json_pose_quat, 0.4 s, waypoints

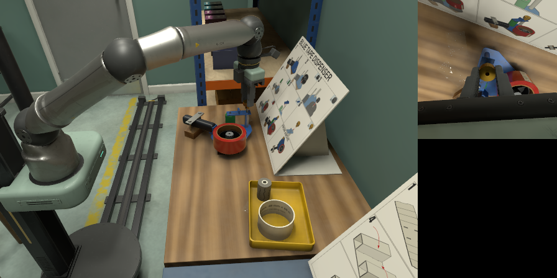R 668 116 123, 0 0 -100, 39 -92 0, 25. Base. Camera 539 -724 589, 0 81 -59, 100 -3 -5
{"arm": {"position": [0.668, 0.116, 0.123], "rotation": [0.001, 0.980, 0.198, 0.001], "gripper": 0.025}, "base": [0.000, 0.000, 0.000]}

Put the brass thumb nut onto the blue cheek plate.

{"arm": {"position": [0.667, 0.116, 0.110], "gripper": 0.000}}
